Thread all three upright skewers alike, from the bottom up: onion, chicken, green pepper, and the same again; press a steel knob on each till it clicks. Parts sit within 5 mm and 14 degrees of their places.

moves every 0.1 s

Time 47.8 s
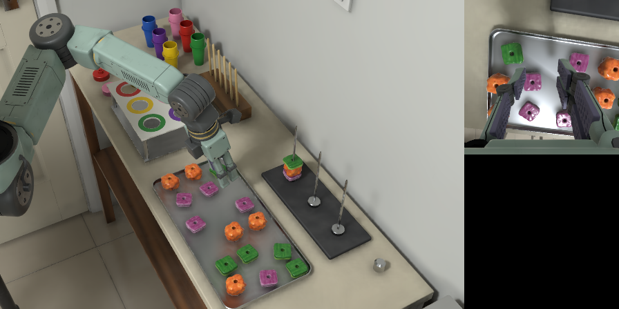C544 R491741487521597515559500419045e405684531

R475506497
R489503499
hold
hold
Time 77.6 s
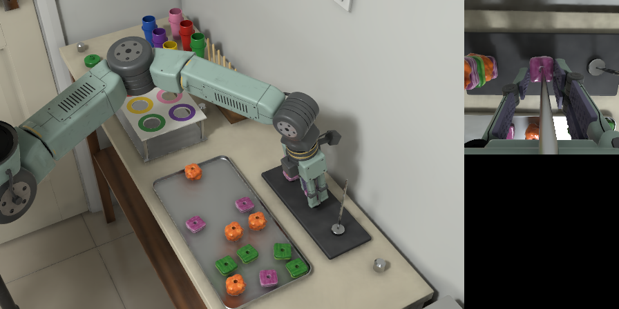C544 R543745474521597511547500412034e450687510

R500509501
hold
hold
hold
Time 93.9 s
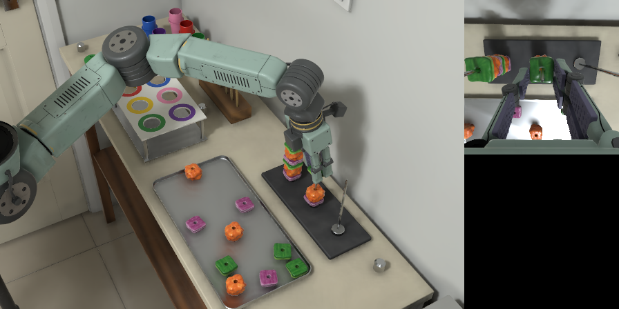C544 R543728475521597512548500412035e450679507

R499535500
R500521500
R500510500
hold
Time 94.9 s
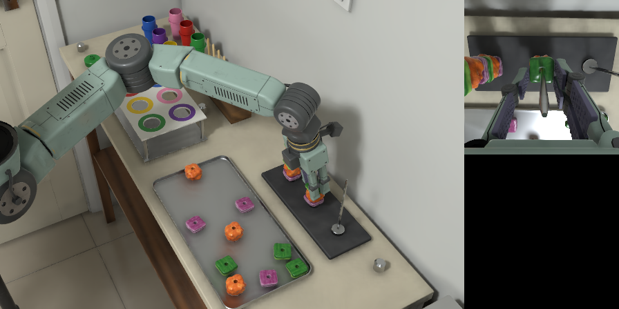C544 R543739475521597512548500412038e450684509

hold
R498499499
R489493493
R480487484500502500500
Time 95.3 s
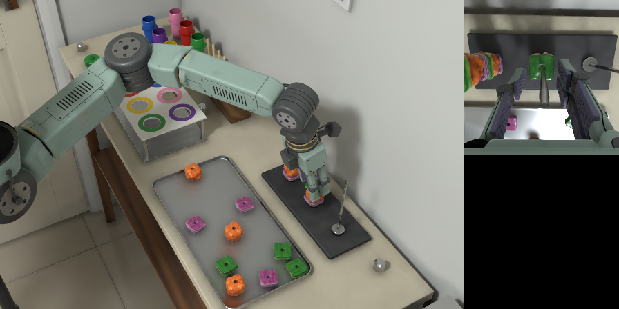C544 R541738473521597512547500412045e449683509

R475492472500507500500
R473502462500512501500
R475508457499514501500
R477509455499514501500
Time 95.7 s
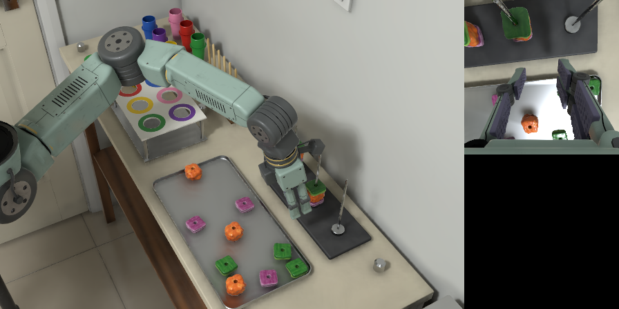C544 R532736461523597509536500407045e446681511

R477509455500514501500
R477509453500515500500
R477509454499515500500
R479509457499514501500
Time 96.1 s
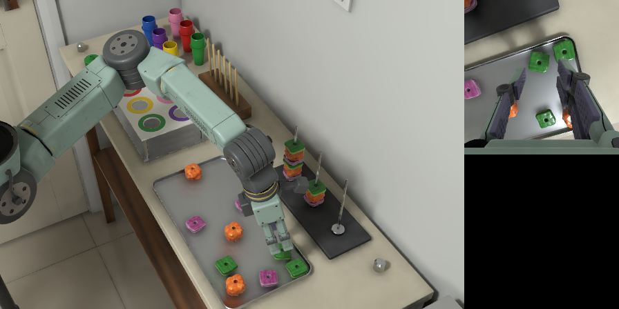C544 R521741439524597503513500401045e450681508

R482508464500511501500
R487506473500508500500
R494502486499505500500
R498501495
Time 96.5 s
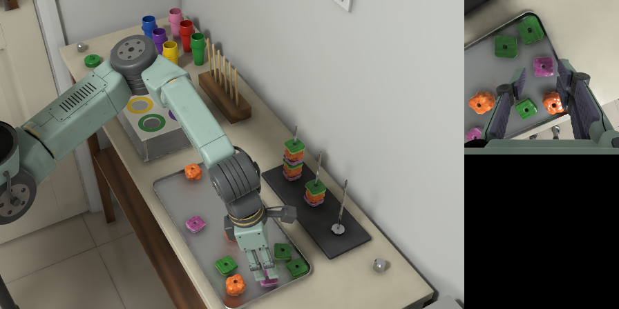C544 R515743427524597500500500400045e453682505

hold
hold
R500509501500496500500
R500518501500493500500
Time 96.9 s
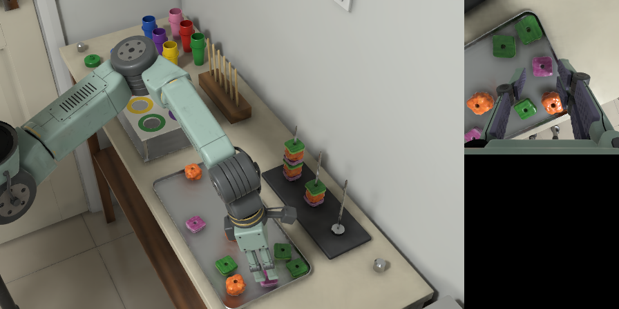C544 R515744427524597500502500400045e453683505

R500521500500494500500
R500518500500497500500
R499512500
R500507500
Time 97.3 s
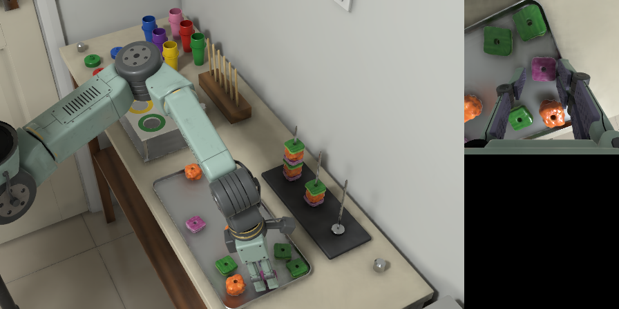C544 R515752427524597502508500400045e455685504

hold
R500501501
hold
hold
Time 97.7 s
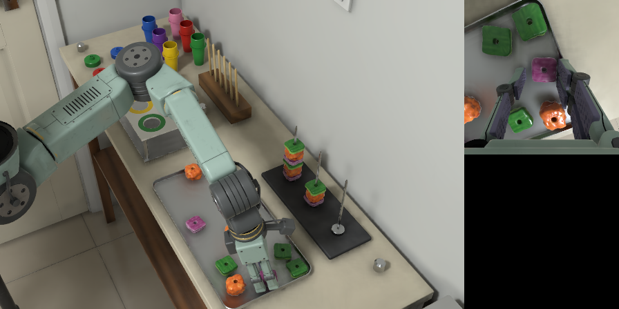C544 R515753428524597502508500400045e455686505

R500500500500499500487
hold
hold
hold
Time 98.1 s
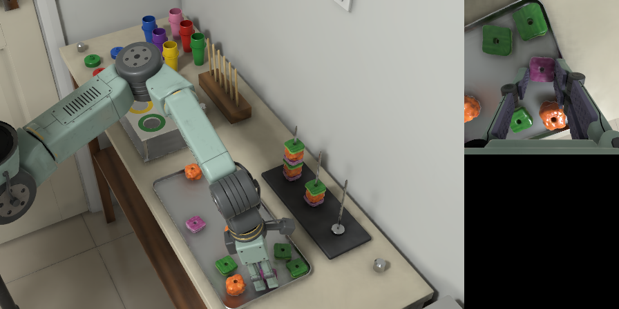C544 R515753428524597502508500400035e455686504

hold
hold
R500497500
R501483501500499500500
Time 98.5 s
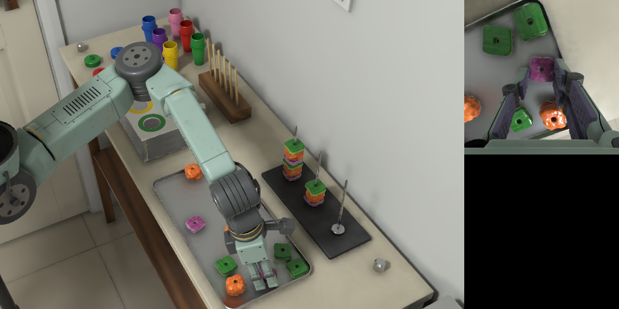C544 R515752428524597502508500400034e455686504

R503467505500497500500e496487500
R508461515500494500500e493485502
R514462526500492500500e489484505
R517468533500491500500e489488506
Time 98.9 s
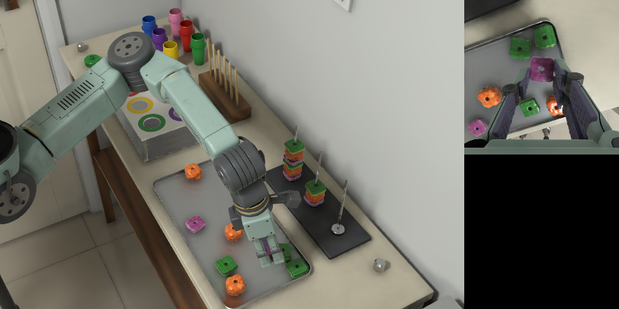C544 R518738434524597503516499401034e452679506

R519469538501490500500
R519472537501491500500
R520471538500491500500
R520471538500490500500
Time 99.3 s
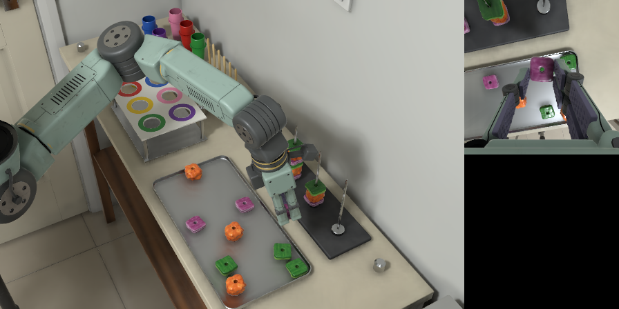C544 R526725450523597507530500404034e447675508

R520472538501490500500
R520472537501491500500
R519473535500491499500
R515477530500492499500
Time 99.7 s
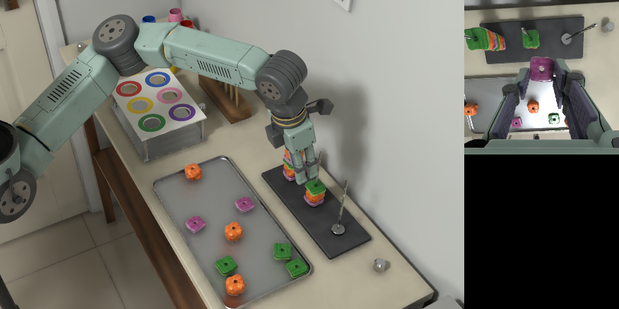C544 R535713466521597510543500410034e446671506

R511483521501494499500
R506492510
R502498504
hold
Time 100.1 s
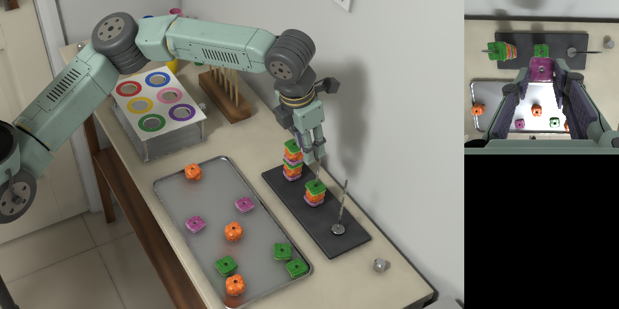C544 R538708471521597511548500412034e446669505

R500500500
R502500500
R508500504
R514500508
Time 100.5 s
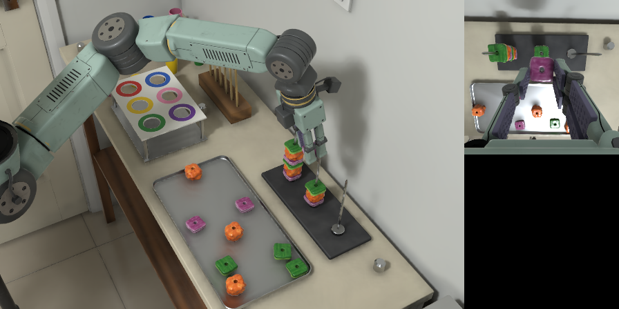C544 R539708472521597512547500412034e447669505

R513502508
R509503505
R504503502
R501504500
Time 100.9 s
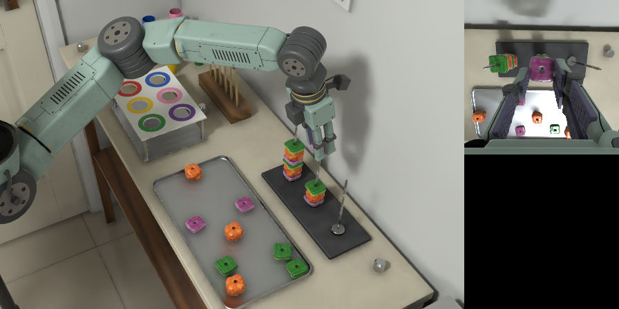C544 R543709475521597511548500412034e450670503

R500507500
R500511500
R500519500
R500527500
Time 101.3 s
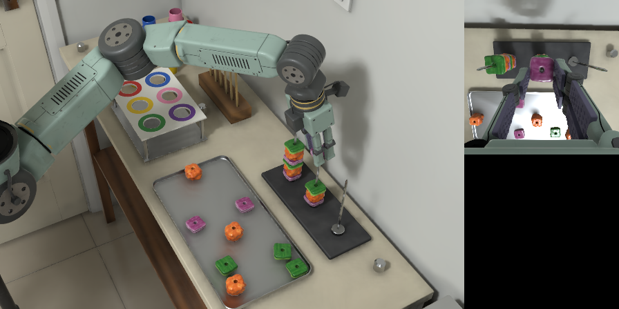C544 R543713474521597512547500412034e449672504

R500536500
R500542500
R499539500
R499530500
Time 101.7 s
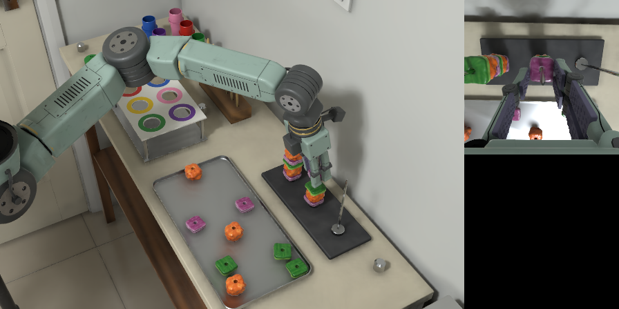C544 R543730474521597512548500412034e449679508

R500519500
R500509500
hold
hold
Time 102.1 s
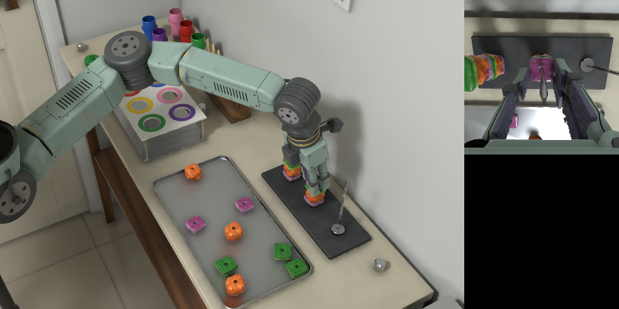C544 R543736474521597512548500412034e449682508

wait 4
R500499500
hold
hold
hold
R500500500500500500510
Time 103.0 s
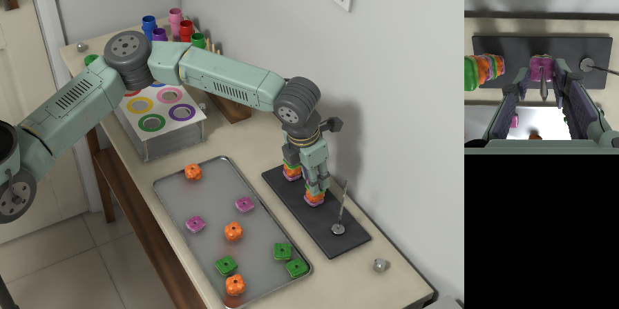C544 R543735474521597512548500412034e449682508

hold
hold
hold
hold
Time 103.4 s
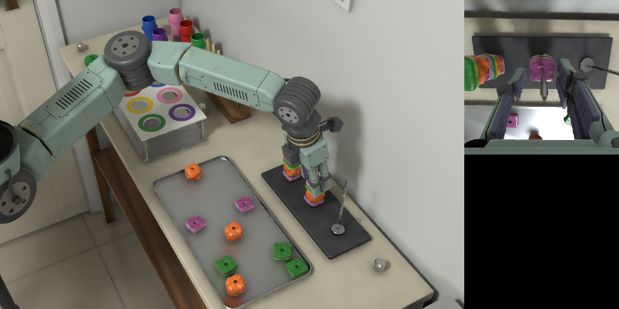C544 R543735474521597512548500412044e449682508

hold
R494496497
R483488491
R470487491
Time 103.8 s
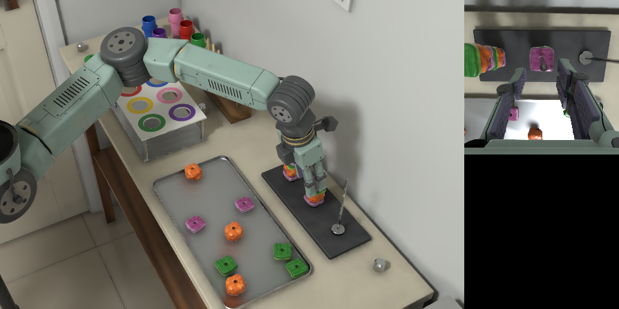C544 R538732472522597512547500412044e448680509

R459494496e474496519
R454503506500501501500
R453507515499502501500
R454509521499502501500
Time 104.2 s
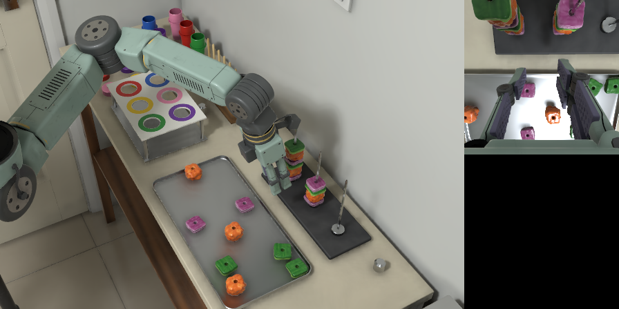C544 R519733476522597511546500411044e434679519

R455510523
R456510524500501501500
R456509524500502501500
R456509524500502501500
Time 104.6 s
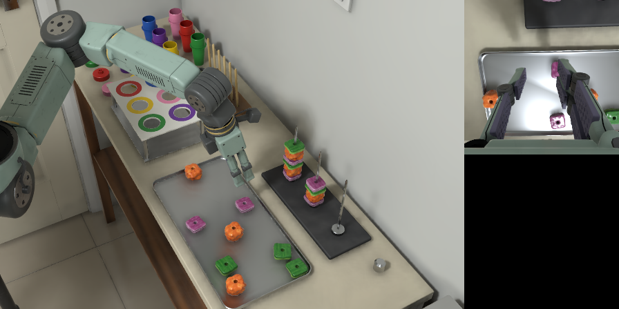C544 R500737486522597511544500410044e414681528

R456510524500502501500
R456510524
R456510524500501501500
R461508521499501501500
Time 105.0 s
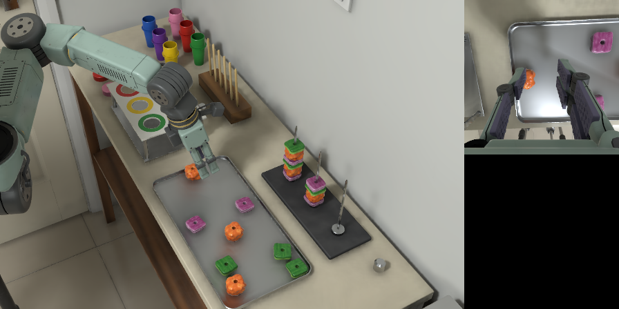C544 R482741496522597510542500409044e391685532

R471506516499501501500
R482505510500501501500
R492502505
hold
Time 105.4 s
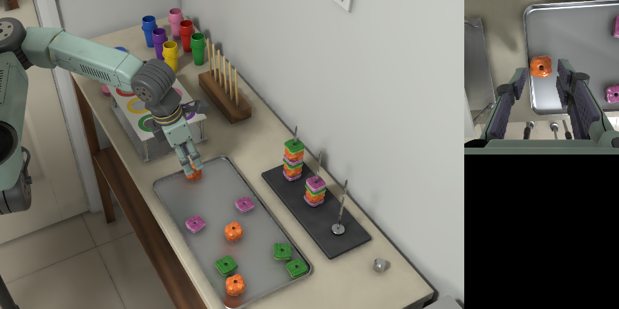C544 R475743499522597510541500409044e380687532

R500500500
hold
hold
R500508501500501500500
R500516501500502500500
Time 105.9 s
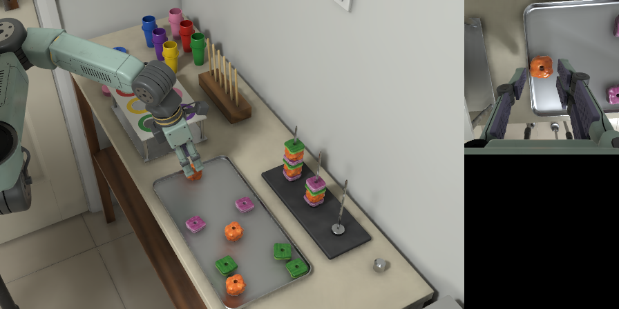C544 R475745499522597510540500408044e380688532

R500519500500502500500
R500515500
R500510500
R500506500
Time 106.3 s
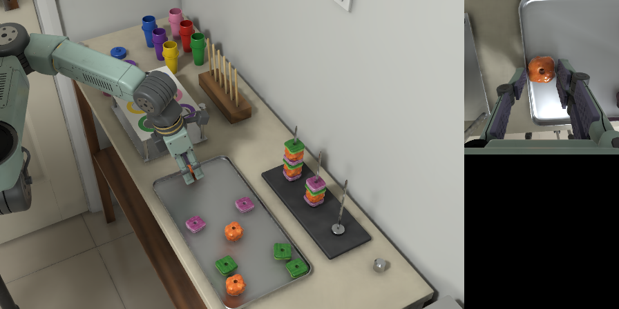C544 R475751499522597509539500408044e380691532

R500503500
hold
hold
R500500500500500500488
hold
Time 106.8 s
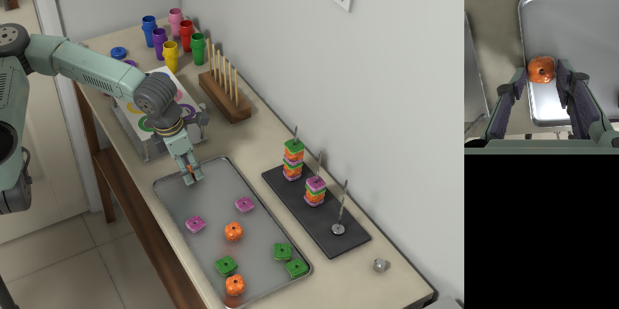C544 R475751499522597509539500408041e380691532

hold
hold
hold
hold
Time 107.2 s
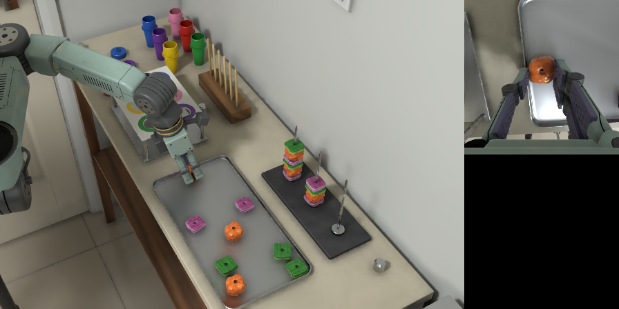C544 R475751499522597509539500408035e380691532

R500497500
R502481499
R507465497
R521461491500499500500
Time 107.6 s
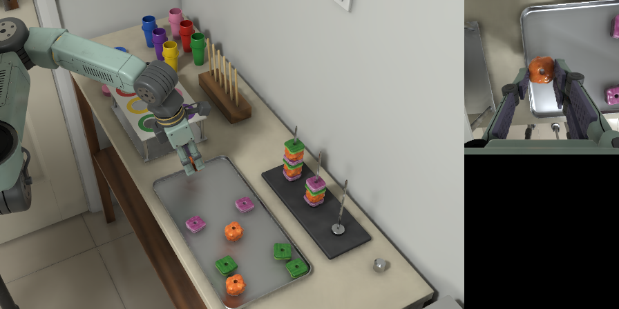C544 R477741499522597510539500408035e381688532

R534466485500498500500
R542472481500498500500e551484496
R544475480500498500500
R544476480
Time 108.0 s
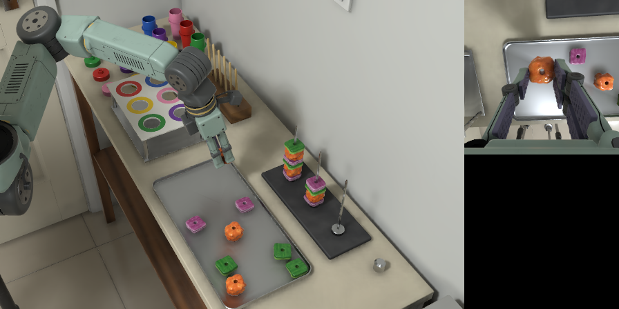C544 R495729491521597510542500409035e401680530

R544476481500498499500
R545476480500498499500
R545477480500498499500
R544477481501498499500
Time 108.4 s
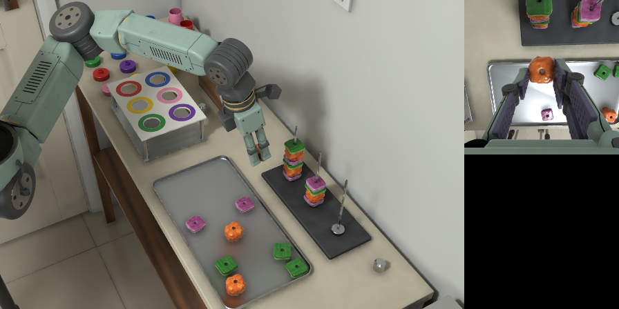C544 R514719482521597510544500410035e422673523

R546475480501498499500
R544476480500498499500
R543477481500498499500
R536481485
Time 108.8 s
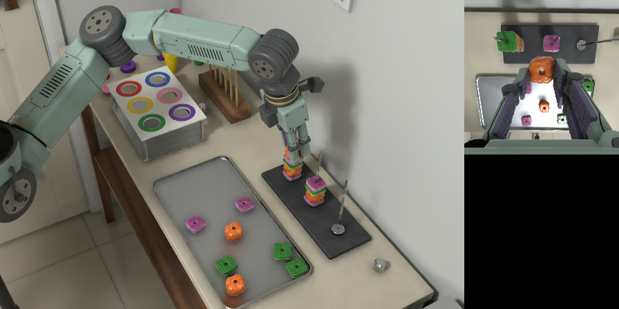C544 R533709474521597511547500412035e440668510

R526486489
R513493495
hold
hold
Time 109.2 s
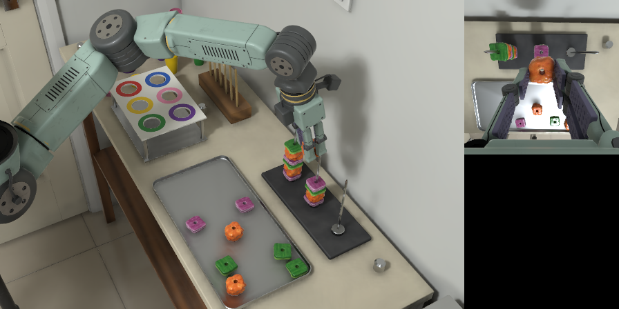C544 R538706471521597511547500412035e446667504

hold
R508501505500499500500
R516501510
R514502509500500500500
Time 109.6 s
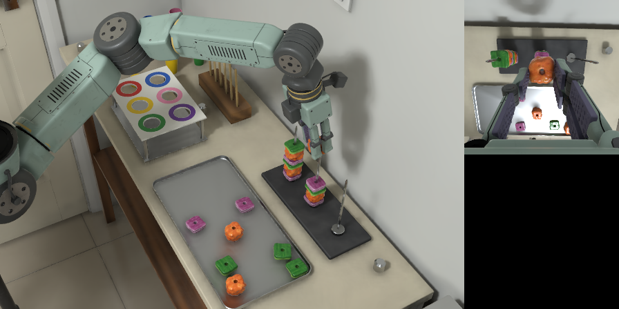C544 R542707474521597511548500412035e448668503

R508502505
R503503502
R501505501
R500508500
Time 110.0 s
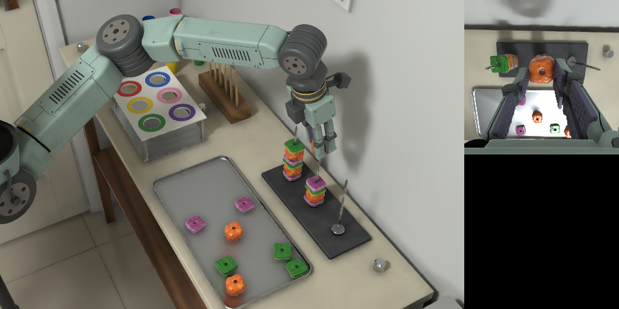C544 R543709475521597511548500412035e449669503

R500510500
R500516500
R500523500
R500532500
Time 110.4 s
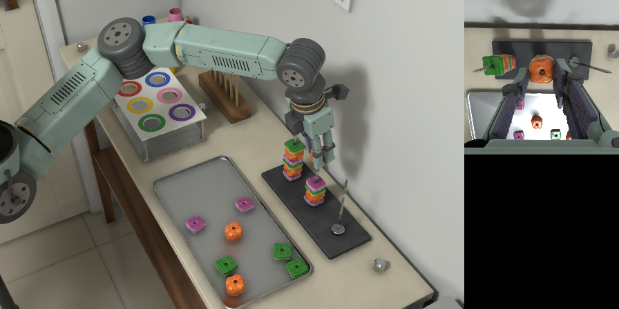C544 R543717475521597511548500412034e449671504

R500537500
R500534501
R500527501
R500516501
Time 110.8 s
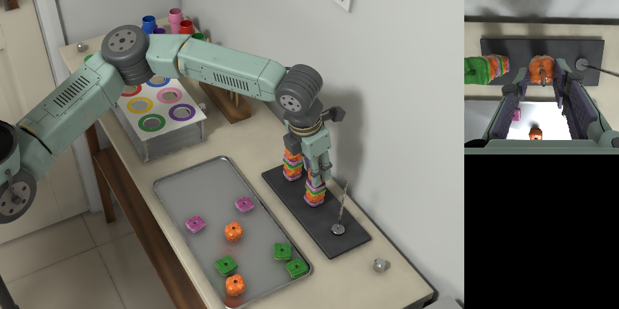C544 R543730475521597512548500412034e449677507

R500509501
hold
hold
hold
R500500500500500500510
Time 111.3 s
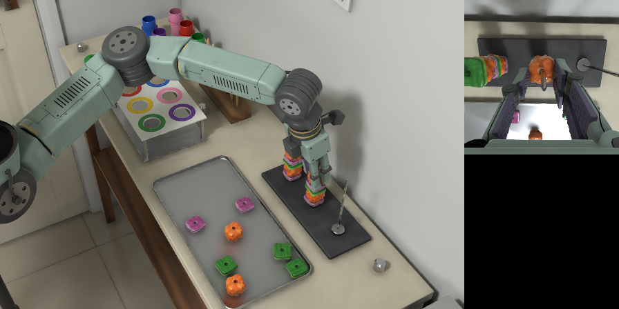C544 R543731475521597511548500412034e449678507

hold
hold
hold
hold
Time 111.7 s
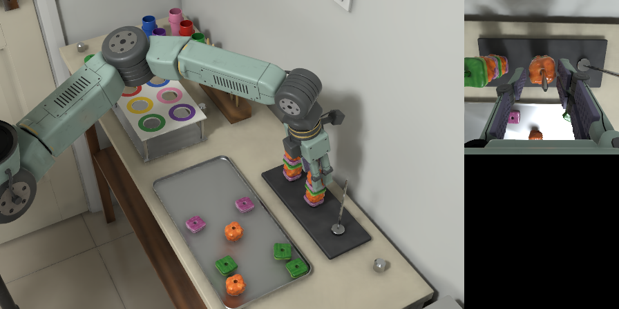C544 R543731475521597511548500412045e449678508

hold
R493496496
R480488489
R474487483500504500500
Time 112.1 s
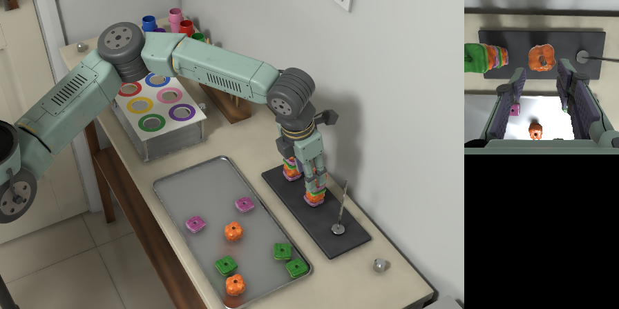C544 R538728472522597511547500412045e447677509

R479494480500512500500
R487505478500521501500
R492510475500529501500
R495511473500533500500e503517504
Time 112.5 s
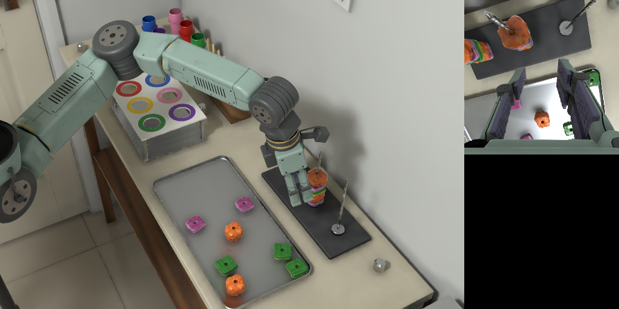C544 R533730462524597504515500401045e444677511

R498512472500535500500
R500513472500534501500
R500513471500535501500
R500513471499536500500
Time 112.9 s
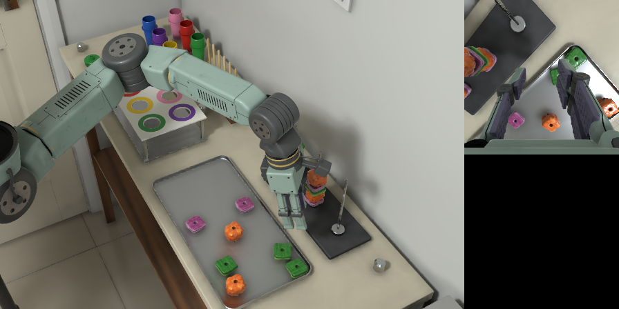C544 R532735450522597492463500407045e448685511

R500513472499535500500
R500513473500534500500
R500513472500534500500
R500512475500531500500
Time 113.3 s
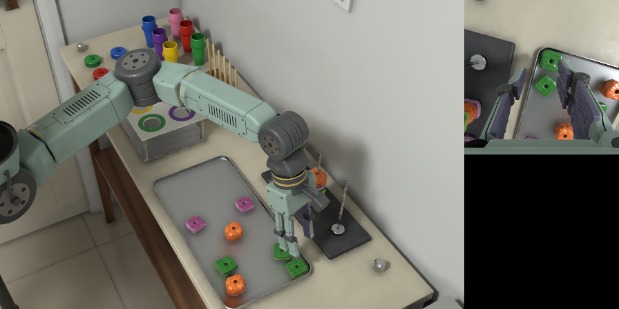C544 R532741438515597482423500436045e454692507

R500509479500526500500
R500506486500518500500
R500503494499509500500
hold
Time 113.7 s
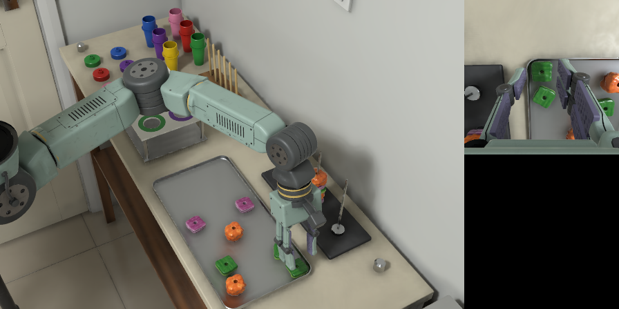C544 R532743433510597478411499455045e457695504

R500500500
hold
R500504500
R499512500
R499517500501499499500
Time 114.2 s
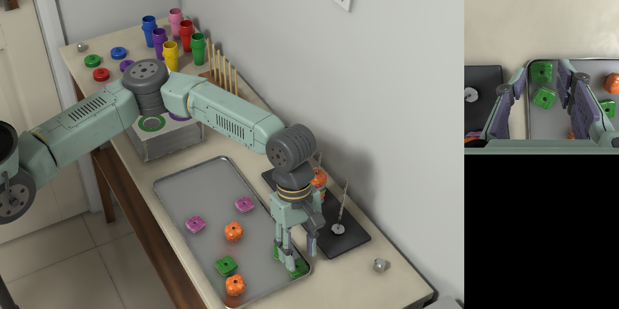C544 R532745433510597478411499455045e457696504

R500517500
R500513500500500500500
R500509500
R500505500
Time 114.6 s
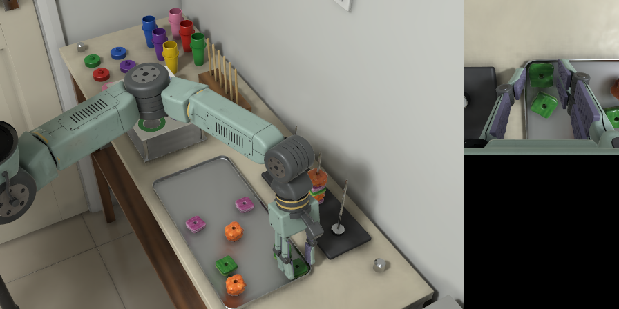C544 R532751433511597479411500455045e457699505

hold
hold
hold
R498500499
R495500498
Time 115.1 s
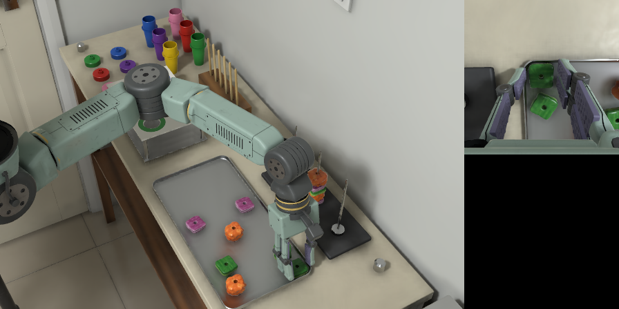C544 R532752432511597479411500455045e457699505

R493501497
R494501497
R496501498
hold
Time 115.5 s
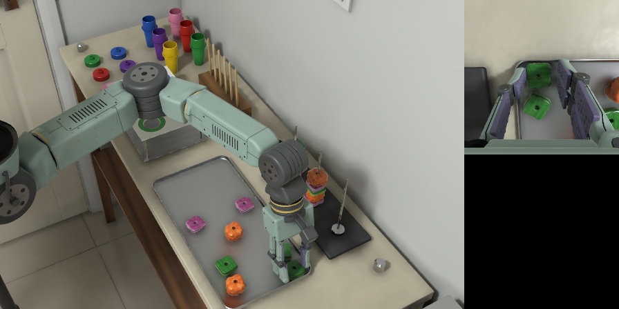C544 R530752431511597479411500455045e456699505

hold
R501501501500498500500
R502501502500497500500
R501502503
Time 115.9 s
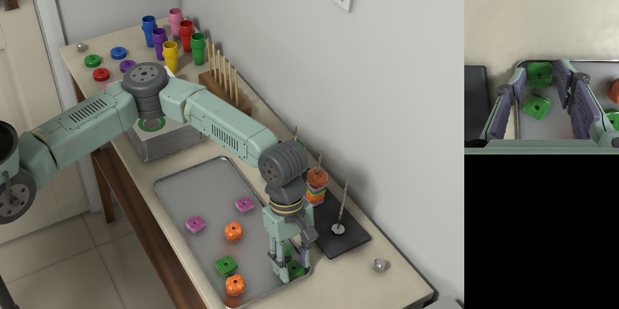C544 R530752432511597479412500453045e456699506

R501502502
hold
hold
R500500500500500500487
hold
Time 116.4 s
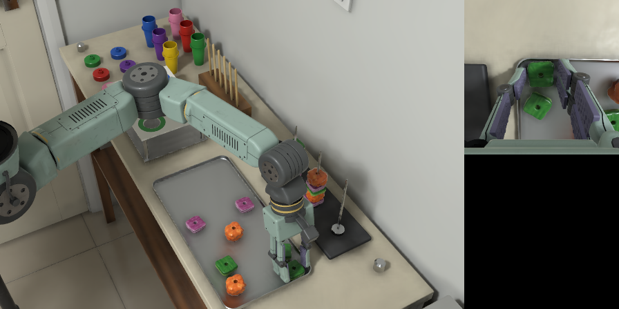C544 R530753432512597479412500452045e456699506

hold
hold
hold
hold
